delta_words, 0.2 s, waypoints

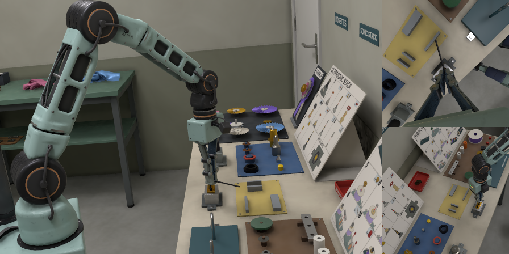R 1 568 1250, 0 100 0, -60 0 -80, 3. Base. Camera 646, -3 31 95, 100 10 0

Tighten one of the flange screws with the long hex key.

R left 1 down 1 near 1 cw 23 close 3 B500500500
